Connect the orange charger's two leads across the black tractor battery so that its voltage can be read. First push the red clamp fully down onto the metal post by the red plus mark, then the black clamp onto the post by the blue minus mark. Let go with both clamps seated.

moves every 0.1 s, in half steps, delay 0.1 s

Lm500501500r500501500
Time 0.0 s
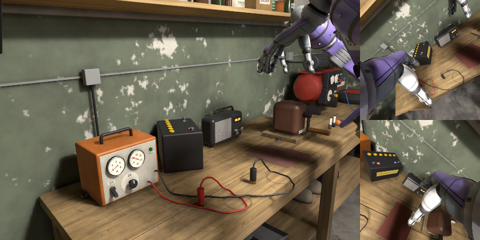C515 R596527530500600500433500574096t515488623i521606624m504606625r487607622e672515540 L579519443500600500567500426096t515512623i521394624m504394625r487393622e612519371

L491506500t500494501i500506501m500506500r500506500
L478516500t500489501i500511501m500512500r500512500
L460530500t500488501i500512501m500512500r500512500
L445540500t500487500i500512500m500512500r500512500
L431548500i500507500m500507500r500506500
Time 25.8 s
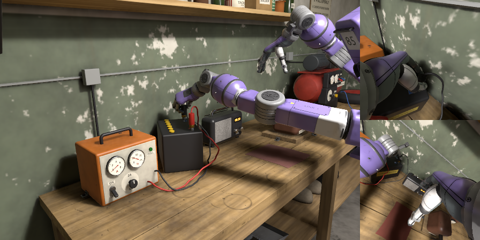C515 R596527530500600500433500574096t515488623i521606624m504606625r487607622e672515540 L502565556494574567599499510028t516477625i521435626m504433625r487442621e573551467

L504424462t499515500i500482499m500483500
L506412457t499513500i500486500m500485500r500483500
L515412448i500493501m500491500r500488500
L520426441t500503500e483470442
L529444437
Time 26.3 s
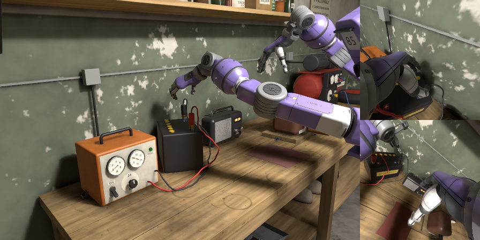C515 R596527530500600500433500574096t515488623i521606624m504606625r487607622e672515540 L504545545494574567599499511068t515495624i521412625m504412625r487413622e570542457

L535464439
L532476447
L526484456
L520488468
L515492480
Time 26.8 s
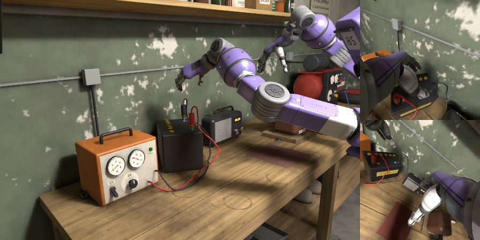C515 R596527530500600500433500574096t515488623i521606624m504606625r487607622e672515540 L511536531493574567599499511068t515495624i521412625m504411625r487412622e566543442

L506498490
L501500497
hold
hold
hold
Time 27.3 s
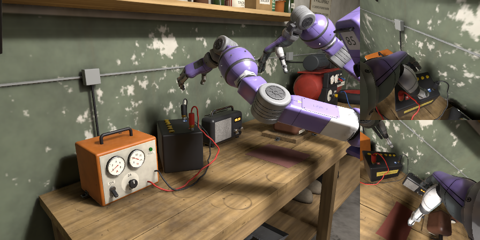C515 R596527530500600500433500574096t515488623i521606624m504606625r487607622e672515540 L513536529494574567599499511068t515495624i521412625m504411625r487412622e565543441

hold
hold
hold
hold
hold
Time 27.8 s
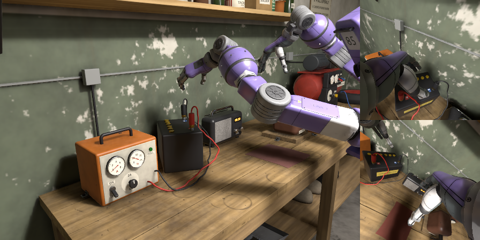C515 R596527530500600500433500574096t515488623i521606624m504606625r487607622e672515540 L513536529494574567599499510068t515495624i521412625m504411625r487412622e566543441

done
